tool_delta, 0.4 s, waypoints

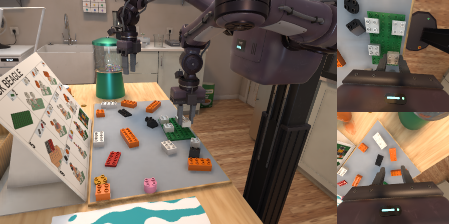R -150 237 940, 0 100 -1, 38 1 93, 44. L 78 354 726, 0 100 -1, 97 0 26, 30. Base. Camera 410, 2 41 91, 100 -5 0

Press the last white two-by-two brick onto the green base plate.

R509502593499501495500 L514508513500501500470 B500500500
